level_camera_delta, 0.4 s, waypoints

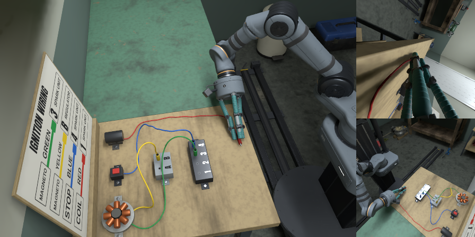R 162 850 606, 14 50 -86, 90 -43 -10, 16. Base. Camera 870, -4 78 63, 100 5 0

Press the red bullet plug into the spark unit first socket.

R499502500500500500485 B500500500
